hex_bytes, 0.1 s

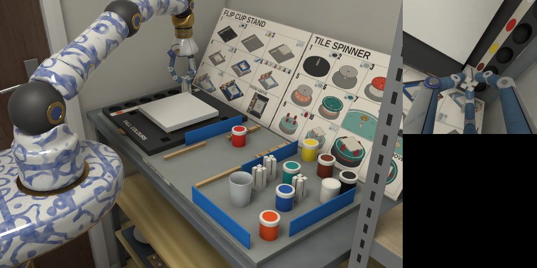R -69 544 1357, 0 100 -2, -58 2 82, 22, tips 0 -18 145, 17 10 146, -17 10 146. Base. Camera 644, -1 49 87, 100 3 0

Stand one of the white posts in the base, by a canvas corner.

800800800800800800F29800800800800800800800800800800800800
